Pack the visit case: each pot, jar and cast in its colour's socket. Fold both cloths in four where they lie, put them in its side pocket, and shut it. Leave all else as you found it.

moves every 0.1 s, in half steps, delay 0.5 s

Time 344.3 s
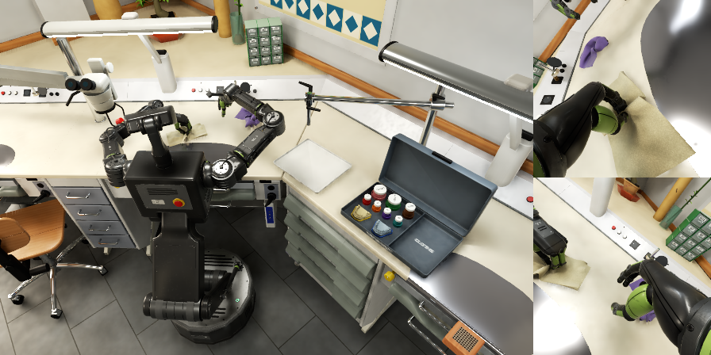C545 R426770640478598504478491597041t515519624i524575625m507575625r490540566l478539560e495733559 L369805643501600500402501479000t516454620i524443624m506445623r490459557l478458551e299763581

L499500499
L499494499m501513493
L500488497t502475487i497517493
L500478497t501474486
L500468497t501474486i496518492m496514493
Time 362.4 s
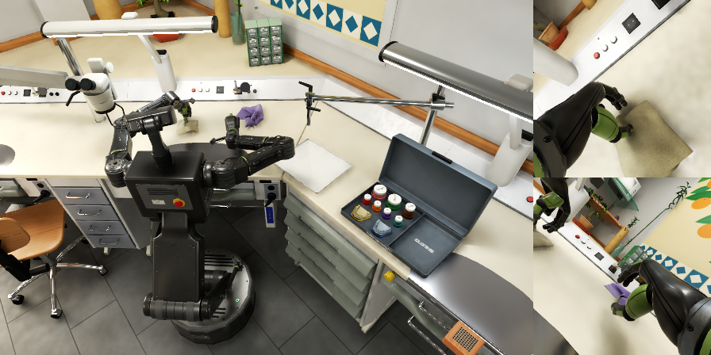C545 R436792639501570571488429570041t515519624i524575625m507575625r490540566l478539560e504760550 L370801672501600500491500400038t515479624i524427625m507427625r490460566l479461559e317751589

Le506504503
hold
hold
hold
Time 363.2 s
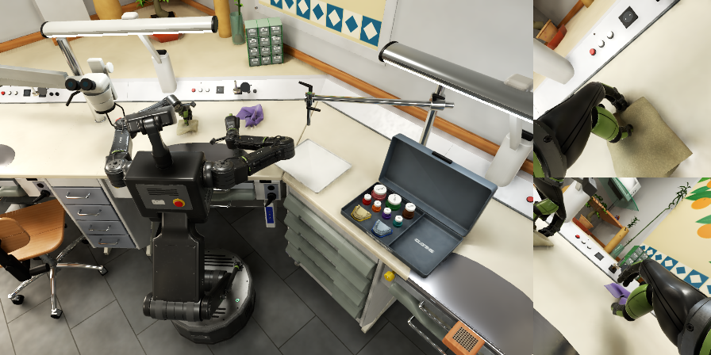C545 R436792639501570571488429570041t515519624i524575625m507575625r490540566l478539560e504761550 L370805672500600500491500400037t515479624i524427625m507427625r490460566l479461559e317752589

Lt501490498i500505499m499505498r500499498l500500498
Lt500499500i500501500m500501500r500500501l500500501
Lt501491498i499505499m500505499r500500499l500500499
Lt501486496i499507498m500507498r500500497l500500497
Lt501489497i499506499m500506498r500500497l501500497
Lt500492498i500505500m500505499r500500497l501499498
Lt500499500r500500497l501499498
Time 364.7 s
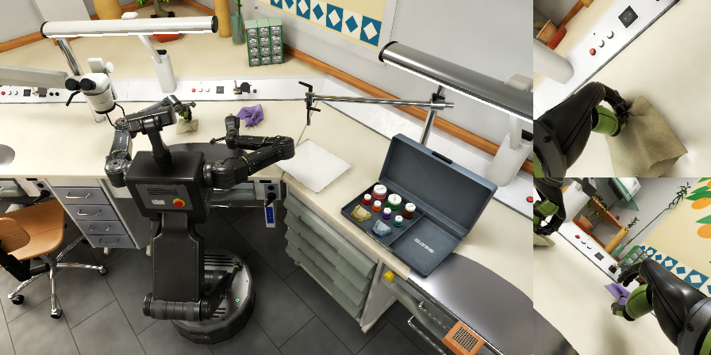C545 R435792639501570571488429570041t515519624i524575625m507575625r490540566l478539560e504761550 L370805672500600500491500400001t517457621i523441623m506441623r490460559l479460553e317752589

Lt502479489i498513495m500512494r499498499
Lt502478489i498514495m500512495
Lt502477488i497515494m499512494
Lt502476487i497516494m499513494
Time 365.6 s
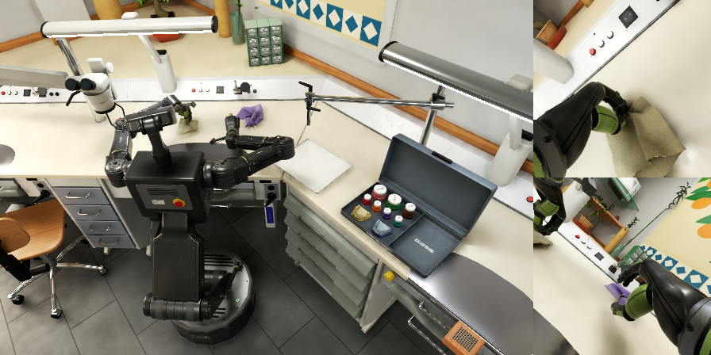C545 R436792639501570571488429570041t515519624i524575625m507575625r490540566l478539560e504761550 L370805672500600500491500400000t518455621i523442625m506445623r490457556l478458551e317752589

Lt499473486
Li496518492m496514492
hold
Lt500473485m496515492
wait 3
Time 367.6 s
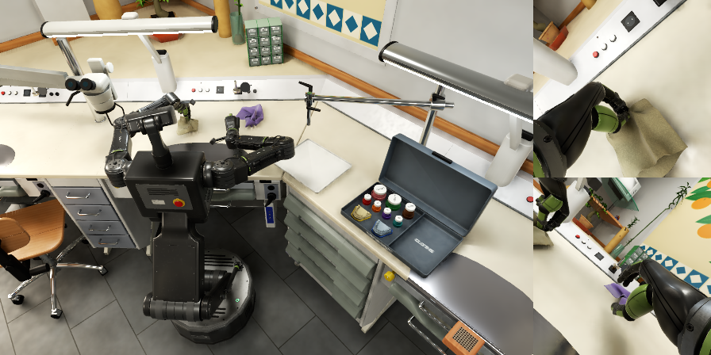C545 R435792639501570571488429570041t515519624i524575625m507575625r490540566l478539560e504761550 L370800672500600501491501400000t520455622i521443625m507448624r490457556l478458551e316749589

L500474497
L500482497
hold
hold
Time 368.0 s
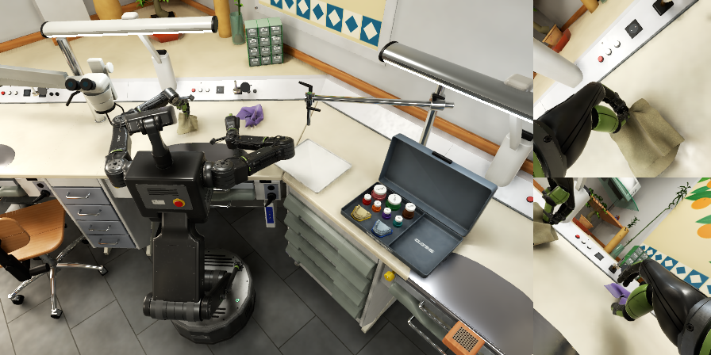C545 R435792639501570571488429570041t515519624i524575625m507575625r490540566l478539560e504761550 L369793672500600501491501400000t520455622i521443625m507448624r490457556l478458551e316746589

hold
hold
hold
hold
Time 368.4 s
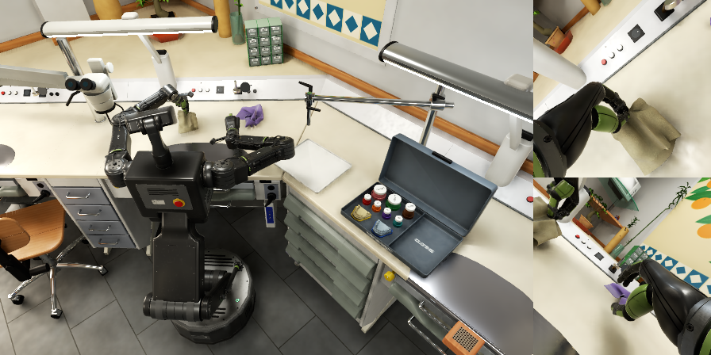C545 R436792639501570571488429570041t515519624i524575625m507575625r490540566l478539560e504761550 L370789672500600501491501400000t520455622i521443625m507448624r490457556l478458551e317745589

L498490496
L501482496
L501470496
L503464494
L503460494
L505458494
L505458494499500499500
L504458493
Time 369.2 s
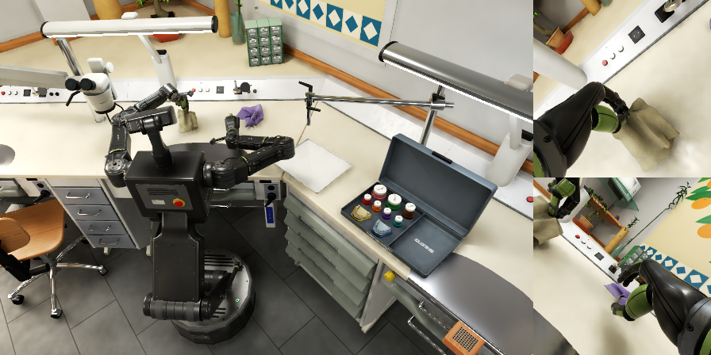C545 R435792639501570571488429570041t515519624i524575625m507575625r490540566l478539560e504761550 L370787672500600501491501400000t520455622i521443625m507448624r490457556l478458551e317743589

L503460494
L503462494e510476498
L501470496
L500478497
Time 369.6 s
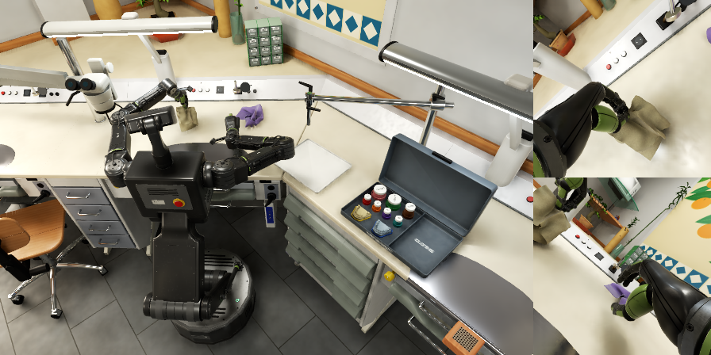C545 R435792639501570571488429570041t515519624i524575625m507575625r490540566l478539560e504761550 L371779671500600501491501400000t520455622i521443625m507448624r490457556l478458551e318740588

L500490497
hold
hold
hold
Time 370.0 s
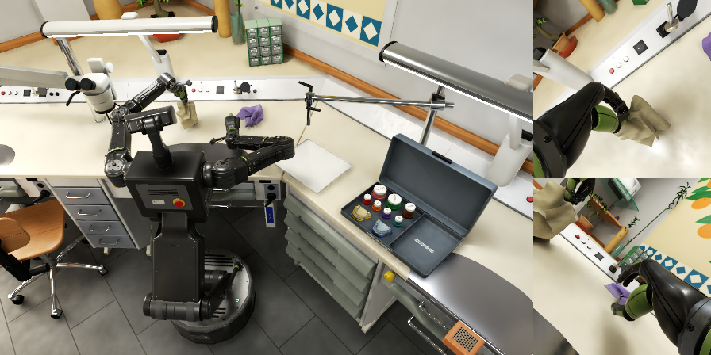C545 R436792639501570571488429570041t515519624i524575625m507575625r490540566l478539560e504761550 L372771670500600500491500400000t520455622i521443625m507448624r490457556l478458551e319735588

hold
hold
hold
hold
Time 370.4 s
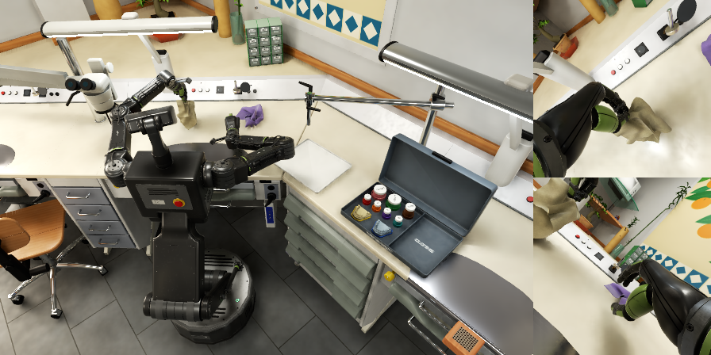C545 R436792639501570571488429570041t515519624i524575625m507575625r490540566l478539560e504761550 L372769670500600500491500400000t520455622i521443625m507448624r490457556l478458551e320735588

hold
hold
hold
hold
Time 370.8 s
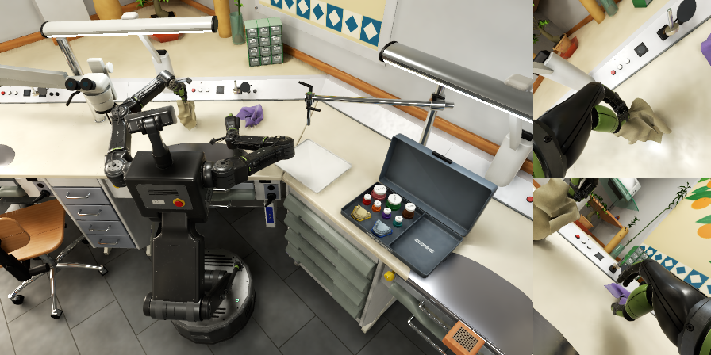C545 R435792639501570571488429570041t515519624i524575625m507575625r490540566l478539560e504761550 L372769670500600500491500400000t520455622i521443625m507448624r490457556l478458551e320735588

hold
hold
L500490494
L501480493503500500500
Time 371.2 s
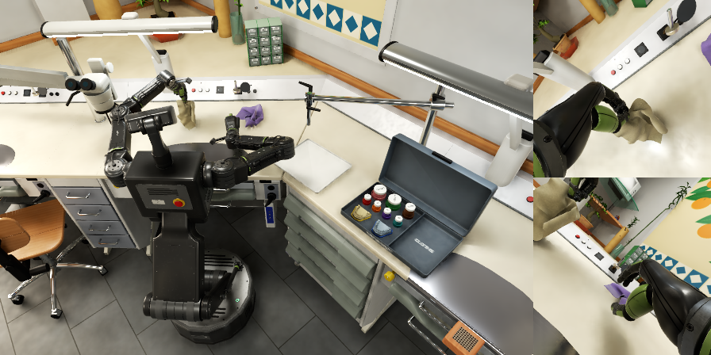C545 R435792639501570571488429570041t515519624i524575625m507575625r490540566l478539560e504761550 L372769670500600500491500400000t520455622i521443625m507448624r490457556l478458551e320735588

L501470490506500500500
L501462487506500500500
L502458486506500500500
L505458483507502498500
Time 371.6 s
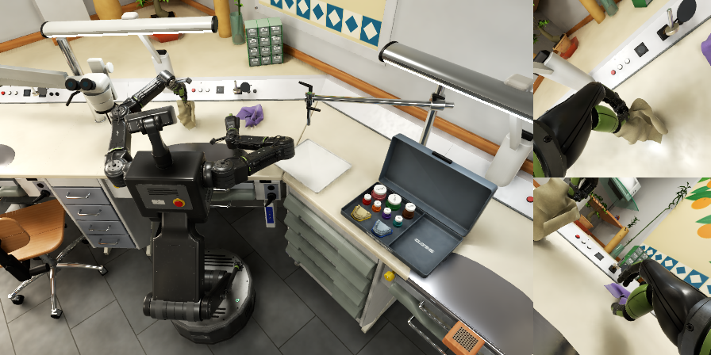C545 R436792639501570571488429570041t515519624i524575625m507575625r490540566l478539560e504761550 L372769670500600500491500400000t520455622i521443625m507448624r490457556l478458551e320735588

L509464475510502498500
L511466470513504498500
L512468465514504499500
L514468464514504499500
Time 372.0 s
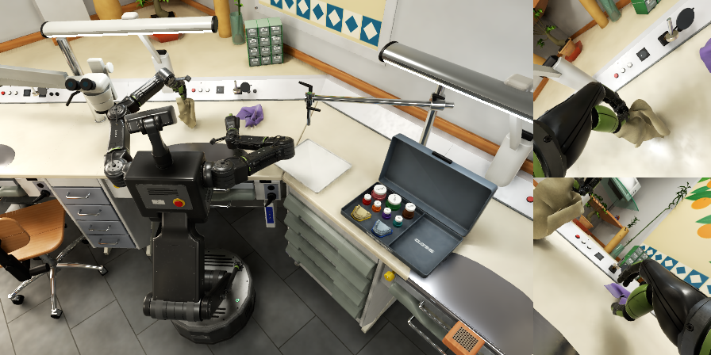C545 R435792639501570571488429570041t515519624i524575625m507575625r490540566l478539560e504761550 L373762668500600504491504400000t520455622i521443625m507448624r490457556l478458551e318731587

L512468465515504498500i499520492
L512468465514504496500m499507496e480484490
L512468465513504498500t498474485i496520492
L512468465514504499500m500503499
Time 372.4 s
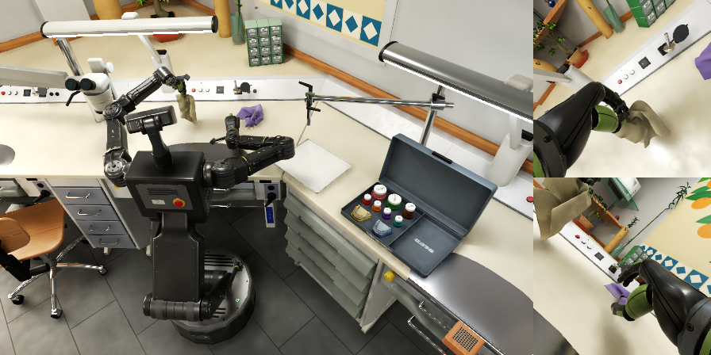C545 R435792639501570571488429570041t515519624i524575625m507575625r490540566l478539560e504761550 L375755663502599513489513401000t520454622i521442625m506452622r490457556l478458551e313729585

L512470465514506499500
L512472465513504498500t501477487
L508476473510502498500i495521491
L505484483507502498500
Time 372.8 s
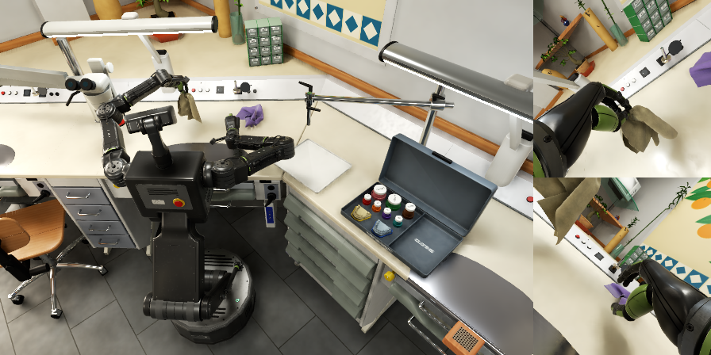C545 R436792639501570571488429570041t515519624i524575625m507575625r490540566l478539560e504761550 L378748656504597523487524404000t520450620i529444625m505458618r490457556l478458551e308726583

L502492491
hold
hold
L499498499
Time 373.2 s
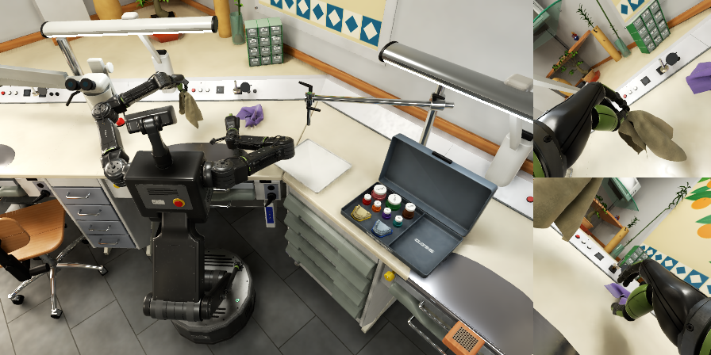C545 R435792639501570571488429570041t515519624i524575625m507575625r490540566l478539560e504761550 L381742650506594533484533407000t517448620i524442626m504459618r490457556l478458551e305724581

hold
hold
hold
hold
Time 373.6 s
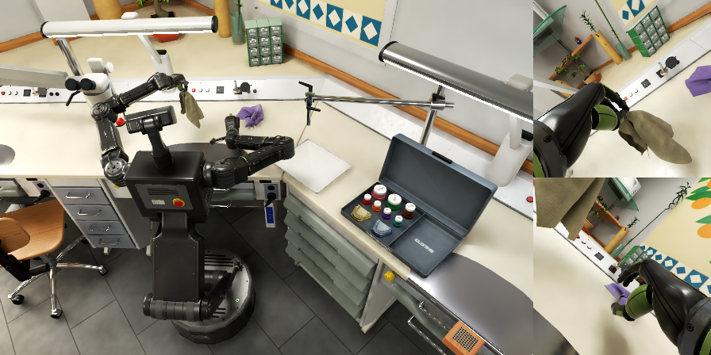C545 R435792639501570571488429570041t515519624i524575625m507575625r490540566l478539560e504761550 L381742649506594534484534407000t517448620i523441626m504458619r490457556l478458551e305724581

hold
hold
hold
hold
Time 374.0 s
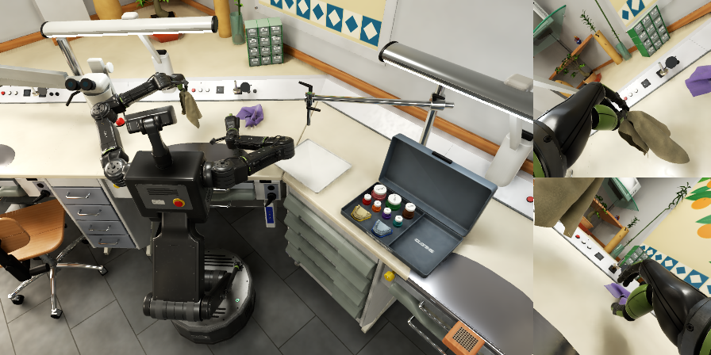C545 R435792639501570571488429570041t515519624i524575625m507575625r490540566l478539560e504761550 L381742649506594534484534407000t517448620i523441626m504458619r490457556l478458551e305724581

hold
hold
hold
hold
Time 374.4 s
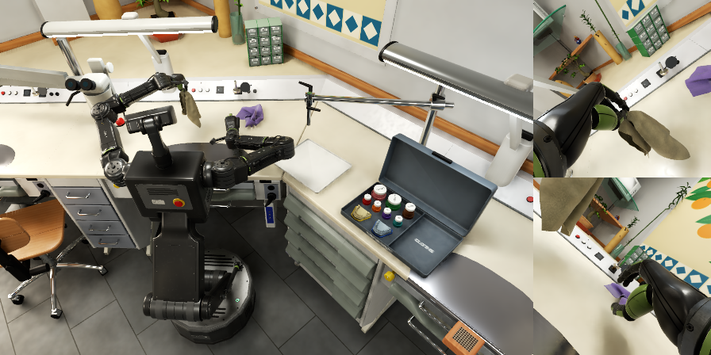C545 R435792639501570571488429570041t515519624i524575625m507575625r490540566l478539560e504761550 L381742649506594534484534407000t517448620i523441626m504458619r490457556l478458551e305724581

hold
R496496499496498504500 L500496497503502500500
R490492499492494509500 L500494497503506500500
R485488502487488515500 L503490497504510498500
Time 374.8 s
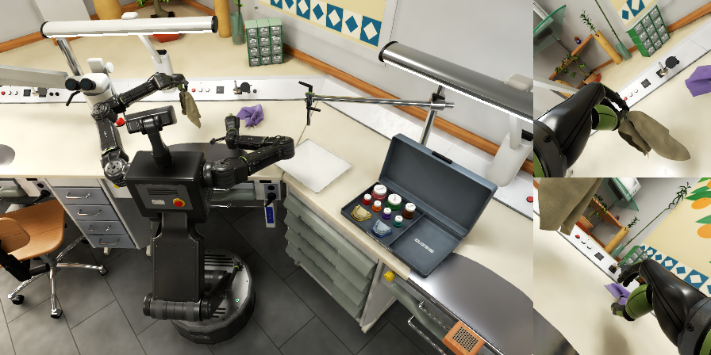C545 R435792639501570571488429570041t515519624i524575625m507575625r490540566l478539560e504761550 L381742649506594534484534407000t517448620i523441626m504458619r490457556l478458551e305724581

R480486504481484521500 L503488497505512497500
R479484503480482525500 L504488496505512497500
R477484501480482525500 L505488497505512497500
R479484503479482524500 L505488497505514497500
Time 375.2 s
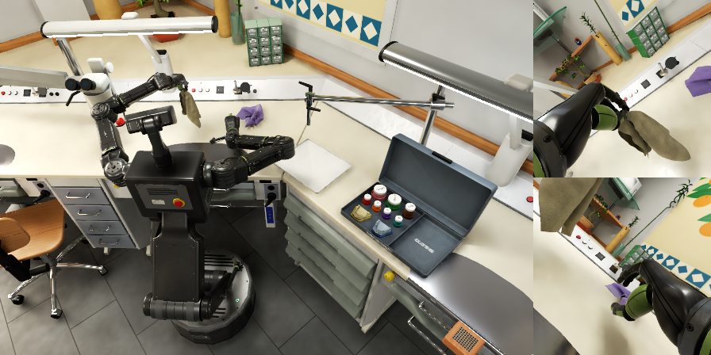C545 R434792639498572569488431571041t515519624i524575625m507575625r490540566l478539560e504760550 L382741649507594534482535408000t517448620i523441626m504458619r490457556l478458551e304724581

R478484504479482524500 L503488497505514497500
R478486504480482522500 L503488497505512497500
R478486504480482522500 L505490497505512497500
R478486504480482525500 L505490497505514497500
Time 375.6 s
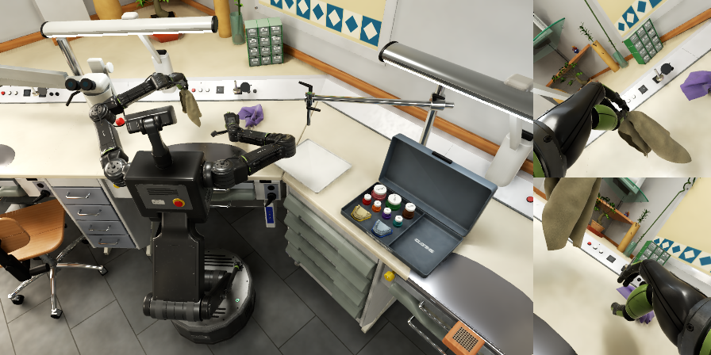C545 R429790640477579557490440579041t515519624i524575625m507575625r490540566l478539560e506756549 L383739649512592537475539411000t517448620i523441626m504458619r490457556l478458551e302726580

R476488503480482525500 L503488497505514497500
R477488501479482524500 L503488497505512497500
R479486500479486524500 L503488497505512497500
R484486497477492525500 L505488497505514497500
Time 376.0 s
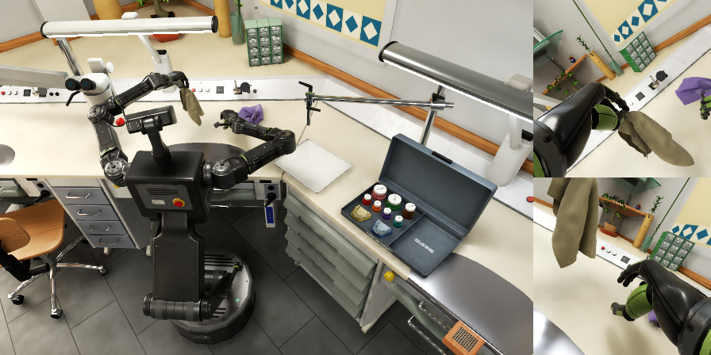C545 R424787640457581539488451587041t515519624i524575625m507575625r490540566l478539560e505750550 L384737649517590539467543416000t517448620i523441626m504458619r490457556l478458551e300727580

R490490491475494526500 L505488497505514497500
R494490489473496524500 L503490497505512497500e494500497
R494492486473498524500e461448514 L503488497505512497500
R492494485473498524500e474476511 L505488497505514497500
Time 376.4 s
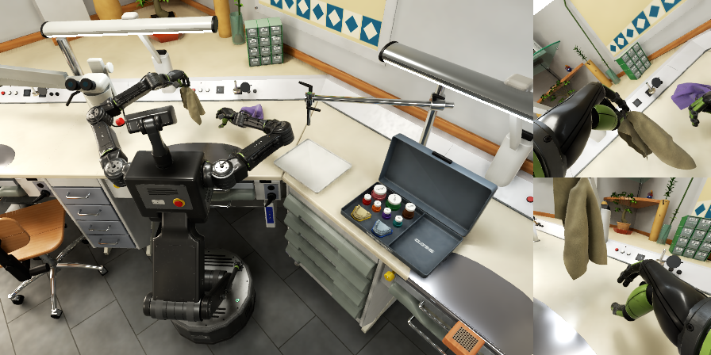C545 R418785640438576520485463592041t515519624i524575625m507575625r490540566l478539560e501738554 L386735648523588541460547421000t517448620i523441626m504458619r490457556l478458551e298729579

R494494486473496524500e479488511 L507490498504514498500
R492492488473496524500e485496511 L505488497504514498500
R492494488473496524500e491504510 L505488497505512497500
R491496486473496524500e496512510 L505488497505512497500
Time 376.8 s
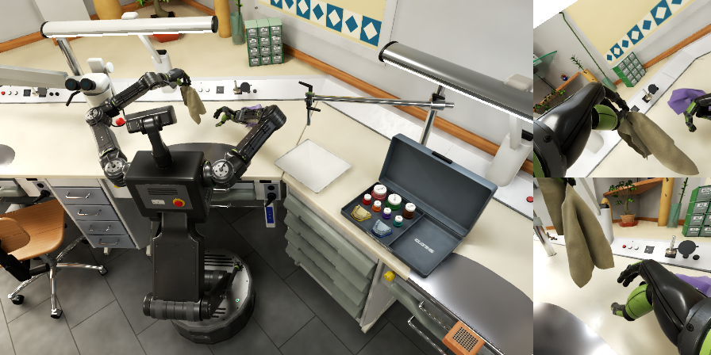C545 R416783638424565505488478597041t515519624i524575625m507575625r490540566l478539560e492722557 L387733648529586542454550427000t517448620i523441626m504458619r490457556l478458551e297729579

R491494486475496526500e499514507 L505490497505512497500
R491494486475498526500e502520507 L503492497503510497500
R491494486474498523500e503520505 L501494496501506499500
R494494489481498518500e504520504
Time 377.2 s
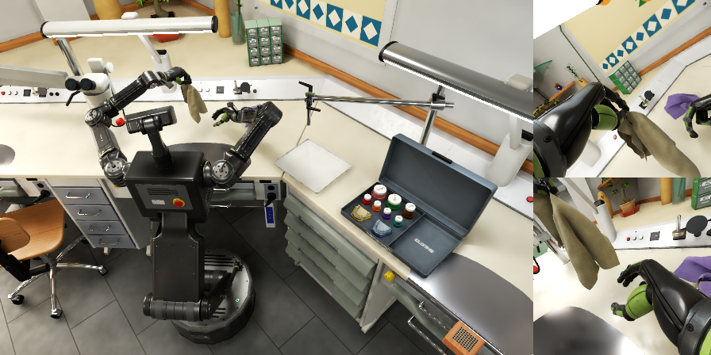C545 R414781635414550491488496599041t515519624i524575625m507575625r490540566l478539560e489721559 L389731648534584541447553434000t517448620i523441626m504458619r490457556l478458551e296730579

R495496493489498512500e503514503
R498498496495500506500e502512504
Re500506503
R500498497500500500500
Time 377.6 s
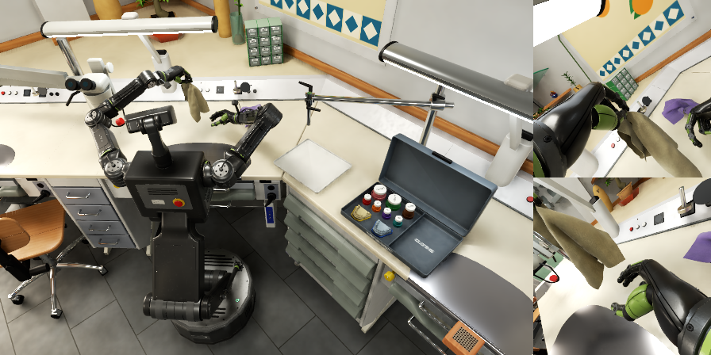C545 R412779633407530482485513598041t515519624i524575625m507575625r490540566l478539560e490725560 L390730648538583541444556439000t517448620i523441626m504458619r490457556l478458551e296731579

hold
hold
hold
hold
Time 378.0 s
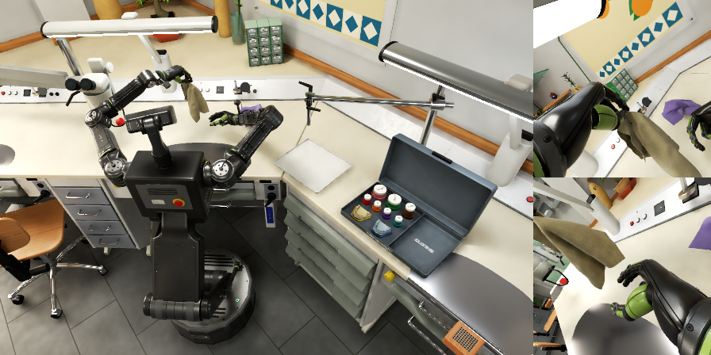C545 R412779632405524480483517597041t515519624i524575625m507575625r490540566l478539560e491727560 L390729648538583541444556439000t517448620i523441626m504458619r490457556l478458551e295731579

hold
hold
hold
hold
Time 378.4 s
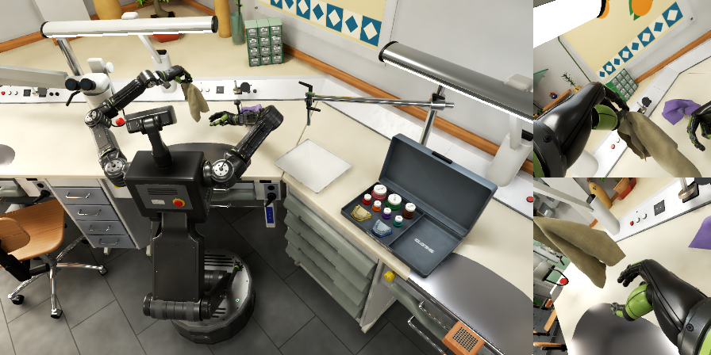C545 R412779632405524479483517597041t515519624i524575625m507575625r490540566l478539560e491727560 L390729648538583541444556439000t517448620i523441626m504458619r490457556l478458551e295731579

R486502501499494499500t500501500e489510512
R472508502496490499500t501506500i500497500m499497500r500500499l501500499e481518521
R465512503496490499500t500502500r500501500l501500500e477522525
R465510503496490499500t501508499i500496499m500496499r500500499l500500499e477520523
R466504502t500499500i499500500m501500500r500500501l500500501
R465500501500498500500t500506499i500497499m500497499r500500499l500500499
R465498501t500498501i500499501m500499501r500500501l500500501
R465498501t500504500i500499500m500498500r500500499l500500499
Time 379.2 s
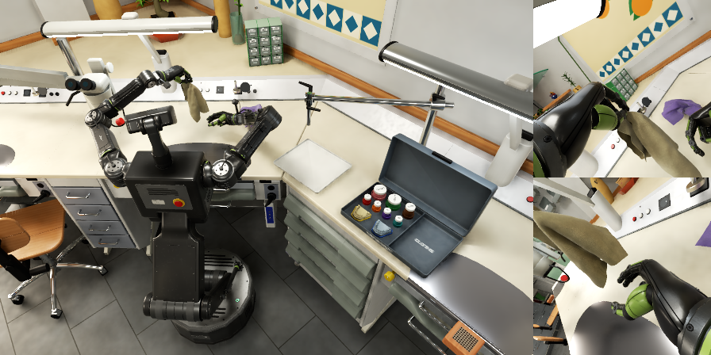C545 R407781632407524474478520596035t515522624i524573625m506573625r490540566l479539559e488729563 L390729648538583541444556439000t517448620i523441626m504458619r490457556l478458551e296731579

R472494502500500500500t500498501i500499501r500500501l500500501
R477490501t500505499i500498499m500497499r500500499l500500499
R489484501t500498500i500499500m500499500r500500501l500500501
R496480499t500499500m500501500
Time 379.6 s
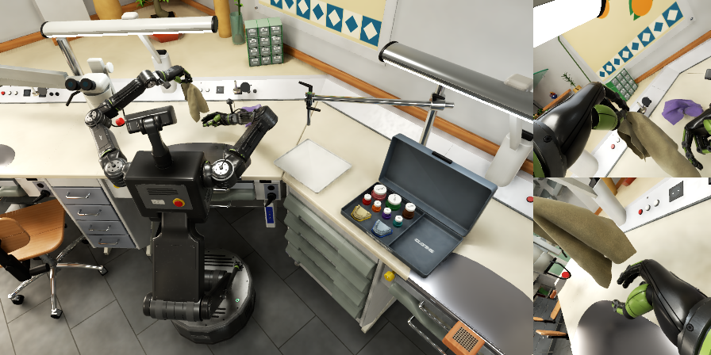C545 R399782633408524470475521595029t515526624i524570625m506570625r490540565l479539559e484731567 L390729648538583541444556439000t517448620i523441626m504458619r490457556l478458551e296731579

R498478496t500497501m500501501
R498480496
R500486497
hold
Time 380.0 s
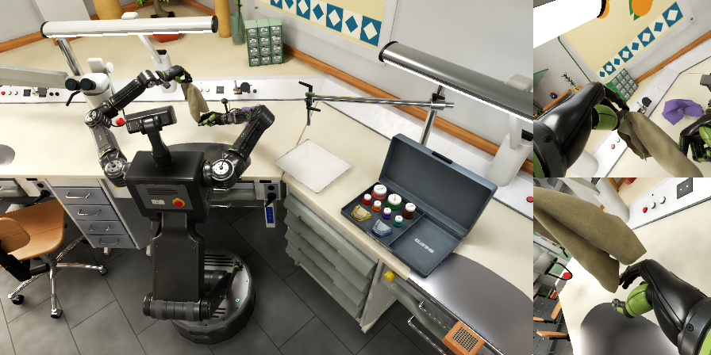C545 R394780634408524470475521595026t515527624i523569625m506568625r490540566l478539559e481731568 L390729648538583541444556439000t517448620i523441626m504458619r490457556l478458551e296731579

hold
hold
hold
hold
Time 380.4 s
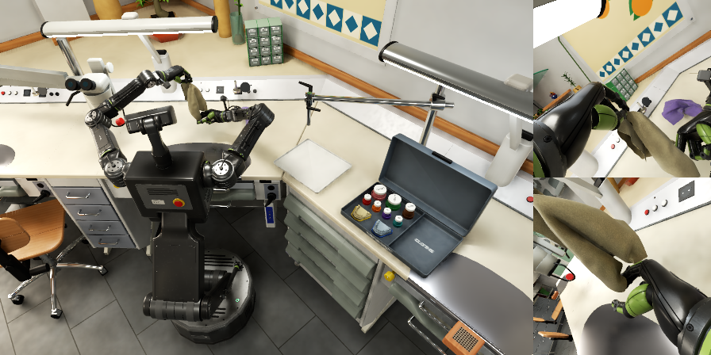C545 R394776634408524470475521595030t515524625i523569625m507569626r490540566l478539560e481728567 L390729648538583541444556439000t517448620i523441626m504458619r490457556l478458551e296732579

hold
hold
hold
hold
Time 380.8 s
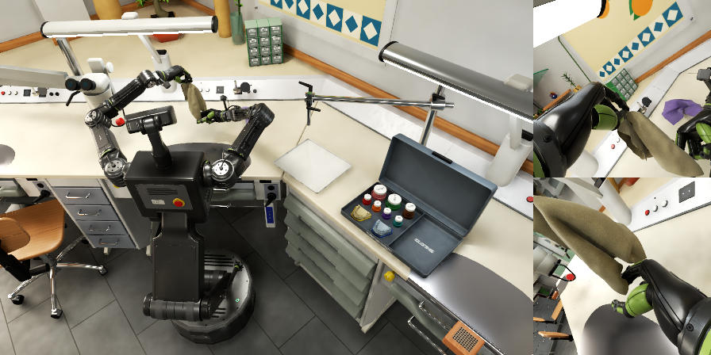C545 R394776634408524470475521595030t515524625i523569625m507569626r490540566l478539560e481728567 L390729648538583541444556439000t517448620i523441626m504458619r490457556l478458551e296732579

hold
hold
Rt500502500m500499500
Rt500508499i500497500m500496499r500500499l501500499
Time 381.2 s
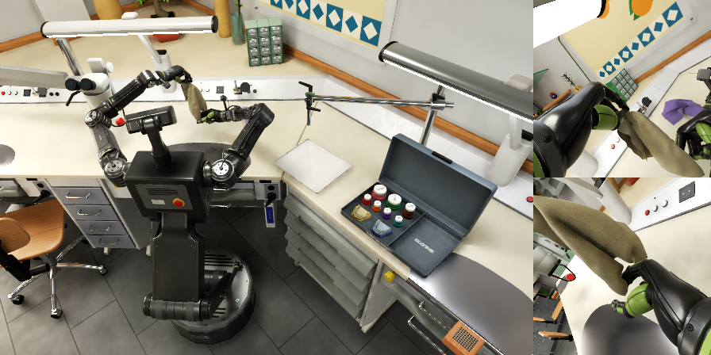C545 R394777634408524470475521595030t515524625i523569625m507569626r490540566l478539560e481728567 L390729648538583541444556439000t517448620i523441626m504458619r490457556l478458551e296732579

Rt500502500i500499500m500499500
Rt500508498i500496499m500496499r500500499
Rt500501500i500496500m500496500r500500501
Rt500506499i500497500m500497499r499500500
Rt501516495i499493498m499493497r500500497l500501498
Rt500502500i500499500m500498500r500500499l500501500
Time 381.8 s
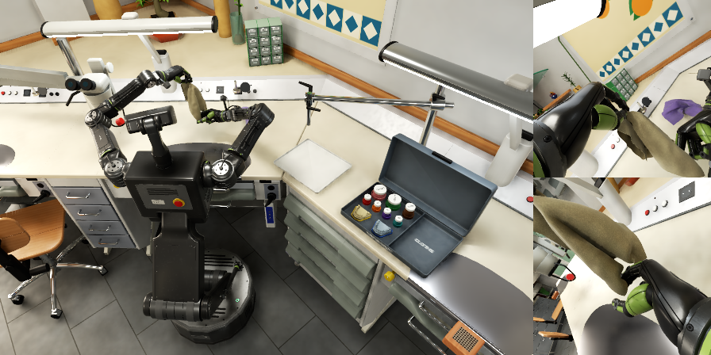C545 R394777634408524470475521595023t515529624i523568625m507567625r490540566l479539559e481728567 L390729648538583541444556439000t517448620i523441626m504458619r490457556l478458551e296732579

Rt501506498i500496499m500495499r500501498l500500499
Rt499492503i501500501m500500502r500500502l500500502
Rt500499500m500500501l500500501
Rt501512496i499495498m500495498r500500499l500500499
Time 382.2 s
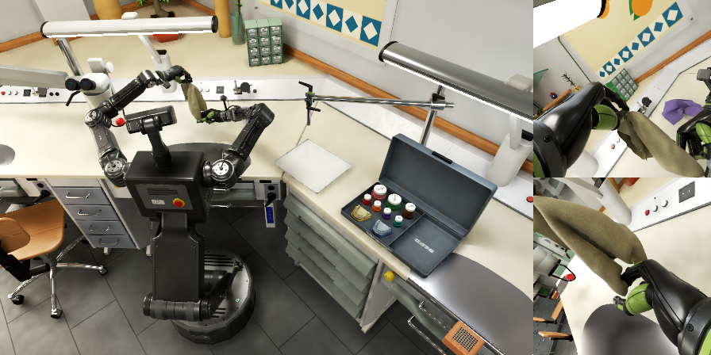C545 R394777634408524470475521595010t515537623i523563624m506562624r490540565l479539559e481728567 L390729648538583541444556439000t517448620i523441626m504458619r490457556l478458551e296732579

Rt503526489i498488496m499488494r500500497l501500497
Rt504527487i498486495m499486493
Rt503520489r500500497l501501498
Rt503518490i497487495m500492497r500500497l500500498
Ri497486494l500500498
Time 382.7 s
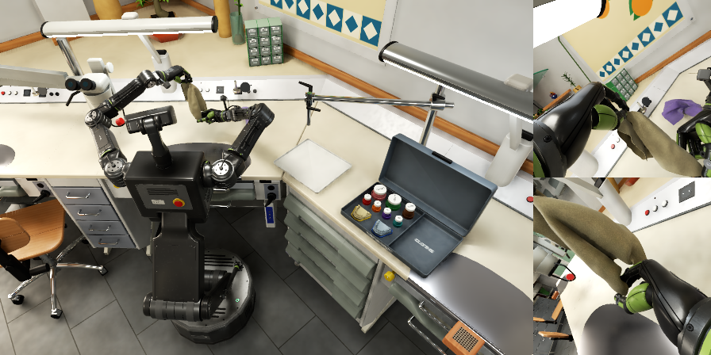C545 R394777634408524470475521595008t515537623i524561625m506560625r490540566l479539559e481728567 L390729648538583541444556439000t517448620i523441626m504458619r490457556l478458551e296732579

Rt503517491i497485494m500493497r500500497l500500498
Rl500501498
Ri496484494m499493497r500501497l500501498
Rt502518490l500501498
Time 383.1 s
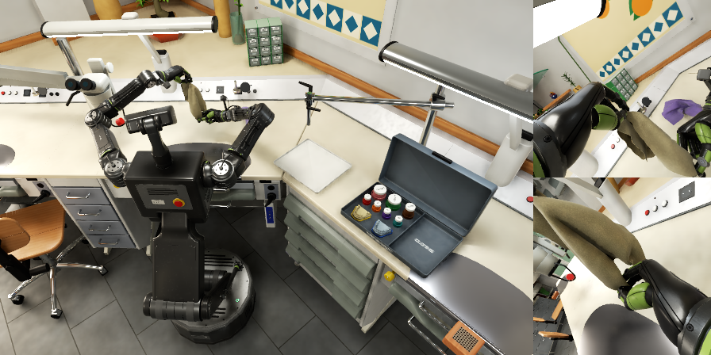C545 R394777634408524470475521595000t516552618i524557624m505549620r490540562l479540556e481728567 L390729648538583541444556439000t517448620i523441626m504458619r490457556l478458551e296732579

Rm499492496
Ri495483493r499501499l500501499
Rt502519489
Rm499495498r500502499
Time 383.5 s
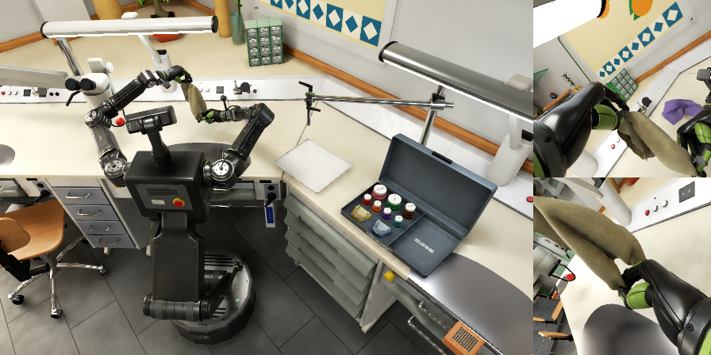C545 R394776634408524470475521595000t518553618i525557624m507549621r490540559l479540553e481728567 L390729648538583541444556439000t517448620i523441626m504458619r490457556l478458551e296732579

hold
Ri495482492
Rt502520488
hold
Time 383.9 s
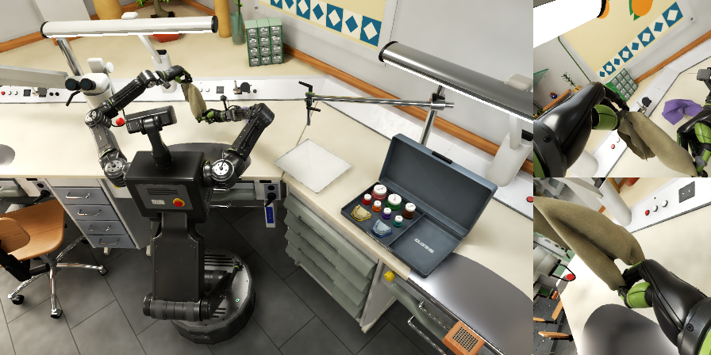C545 R394777634408524470475521595000t517553619i525557625m506545619r490541557l478542551e481728567 L390729648538583541444556439000t517448620i523441626m504458619r490457556l478458551e296732579

Ri497481492
hold
hold
hold
hold
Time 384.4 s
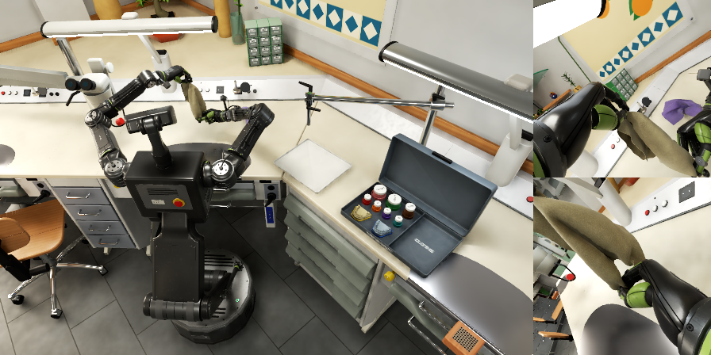C545 R394777634408524470475521595000t516553619i523558625m506543618r490543556l478542551e481728567 L390729648538583541444556439000t517448620i523441626m504458619r490457556l478458551e296732579

hold
hold
hold
hold
